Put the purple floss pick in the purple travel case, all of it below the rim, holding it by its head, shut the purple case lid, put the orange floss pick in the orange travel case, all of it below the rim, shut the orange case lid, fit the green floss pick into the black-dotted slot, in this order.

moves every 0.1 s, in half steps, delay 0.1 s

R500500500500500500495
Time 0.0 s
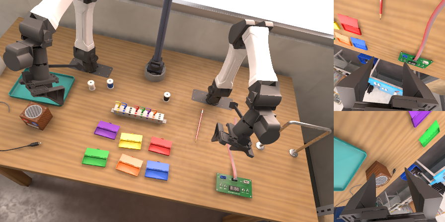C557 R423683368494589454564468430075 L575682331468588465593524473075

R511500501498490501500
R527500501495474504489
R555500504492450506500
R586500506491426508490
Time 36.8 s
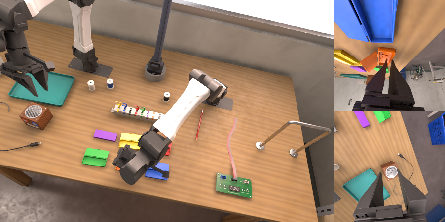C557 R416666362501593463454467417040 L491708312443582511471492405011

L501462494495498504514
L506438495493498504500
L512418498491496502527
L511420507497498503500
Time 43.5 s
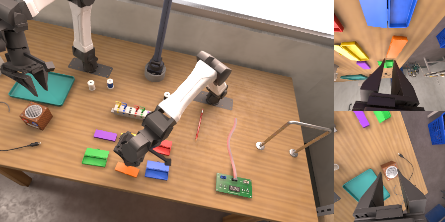C557 R416666362501593463454467418040 L492698324444583501473483405018

L534450641513492484500
L538458640513490481500
L539460644513490481500
L538466648510488481500
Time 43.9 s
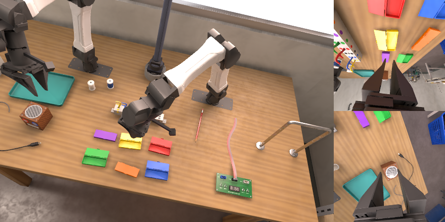C557 R416666362501593463454467418040 L496690347451587505477492403018

L536474647509488482500
L532492619507490484500
L525508586504492486500
L515512550
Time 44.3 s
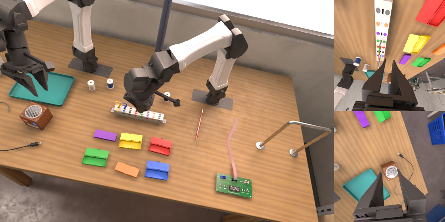C557 R416666362501593463454467418040 L501686370459591507482499402018

L510508525501496494500
hold
hold
L503516500502500499500
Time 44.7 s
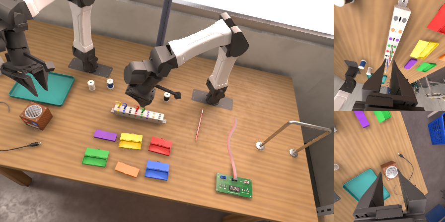C557 R416666362501593463454467418040 L502688374462592507484501401018

L502532496504500499500
L501540494
L501540494
L502532496502500499500
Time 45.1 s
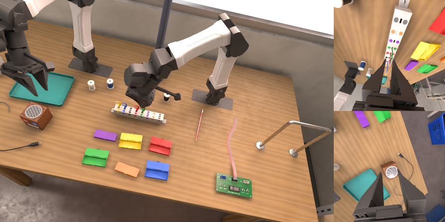C557 R416666362501593463454467418040 L502692373461592508484502401018

hold
hold
hold
L502506496
L501502494502500499482
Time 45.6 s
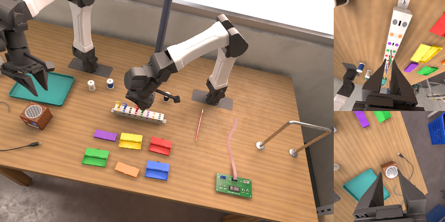C557 R416666362501593463454467418040 L502693373461592508484501401018

hold
hold
L499500498
L499498498
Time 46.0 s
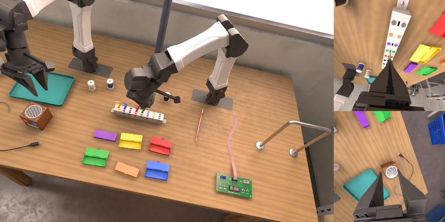C557 R416666362501593463454467418040 L502693373461592508484502401001

L496482498501502502500
L495464497498502504500
L496448495
L498438494
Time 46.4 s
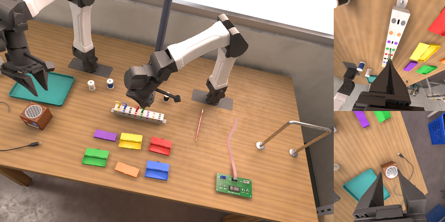C557 R416666362501593463454467418040 L502690372461592508484502401001

L499436496
L499442496498500507500
L500460497
hold
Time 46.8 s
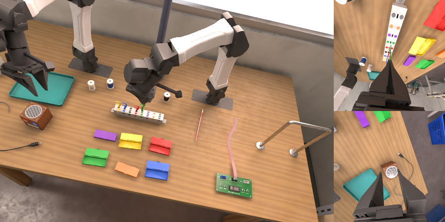C557 R416666362501593463454467418040 L502683372460591507484501401001

hold
hold
L506490511500500500500
L509494521500500497500
L491496526
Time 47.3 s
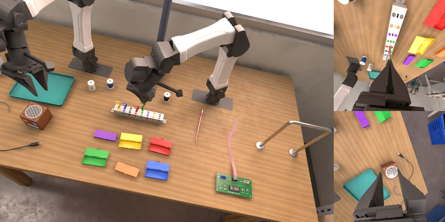C557 R416666362501593463454467418040 L503682373461592507484501401001

L466500531499500496500
L441498529499500496500
L428496516498500494500
L444500495
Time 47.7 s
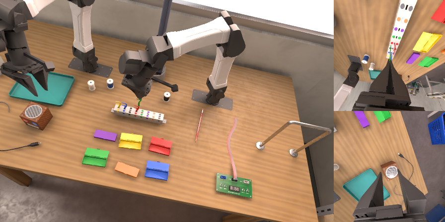C557 R416666362501593463454467418040 L495681378462592507484501401001

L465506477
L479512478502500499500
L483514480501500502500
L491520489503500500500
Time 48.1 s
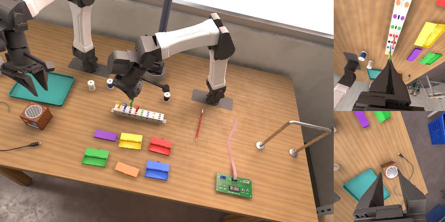C557 R416666362501593463454467418040 L490683375463593507484501401001

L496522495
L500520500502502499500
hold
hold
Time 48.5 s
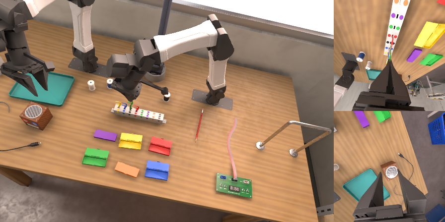C557 R416666362501593463454467418040 L489684374463592507483501401001

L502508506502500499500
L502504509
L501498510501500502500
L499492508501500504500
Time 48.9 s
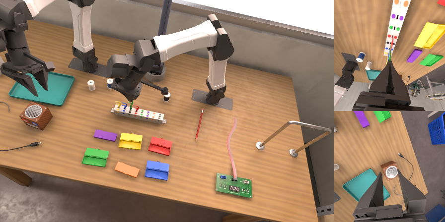C557 R416666362501593463454467418040 L490684375463593508483501401001

hold
hold
L498492507501504504500
L496496508501506504500
L495502507
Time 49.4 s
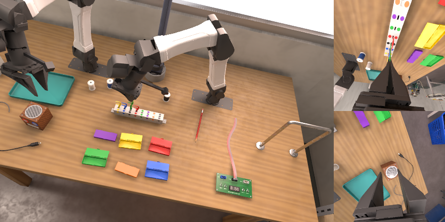C557 R416666362501593463454467418040 L489685376463592508482502402001

L497510505500504503500
L498520504
L501528504500504500500
L501538504500502497500
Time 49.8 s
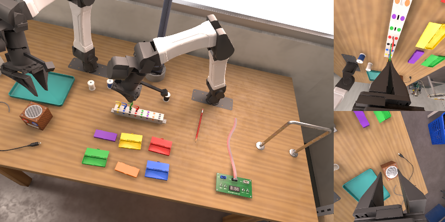C557 R416666362501593463454467418040 L489688376462592508481501402001

L501542504
L500540503
L501534502
hold
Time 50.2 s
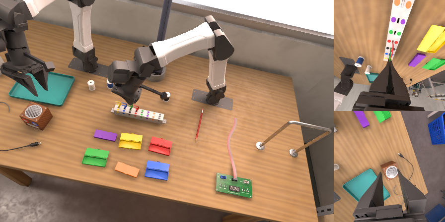C557 R416666362501593463454467418040 L489692375462592508481501402001

hold
hold
L500500500500500500500
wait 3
L500500500500500500515
hold
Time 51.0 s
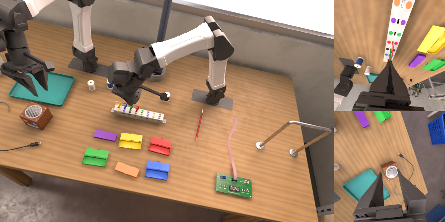C557 R416666362501593463454467418040 L489692375462592508482501402015

hold
hold
L503488500502500499505
L509454498498500501500
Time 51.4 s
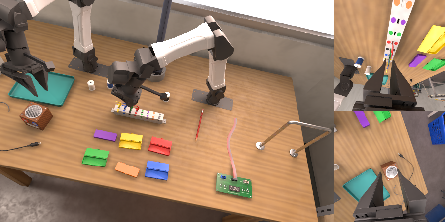C557 R416666362501593463454467418040 L489692375462592508482501402021

L524416498498500504513
L553382498498500507500
L575372500499500508506
L578388500
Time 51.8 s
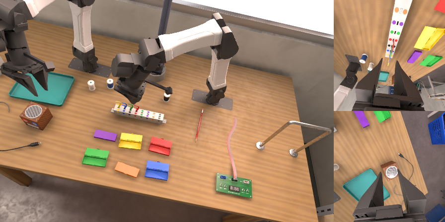C557 R416666362501593463454467418040 L497678375462592508482501402040

L560420500
L536454499
hold
hold
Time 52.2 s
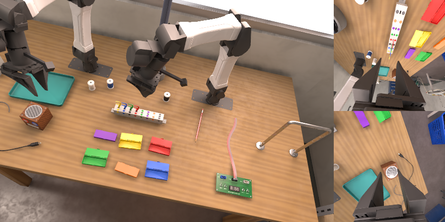C557 R416666362501593463454467418040 L505669375461592508482501402040

L503486500
hold
hold
hold
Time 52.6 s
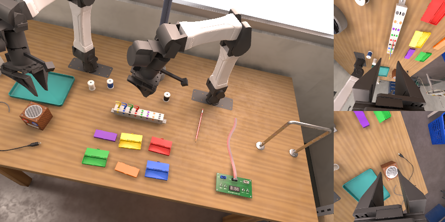C557 R416666362501593463454467418040 L505669375461592508482501402040

hold
hold
hold
hold
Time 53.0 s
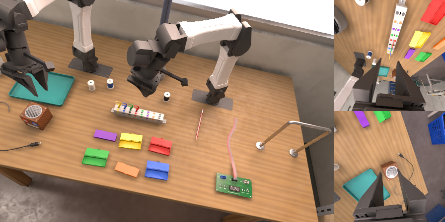C557 R416666362501593463454467418040 L505669375461592508482501402040

done
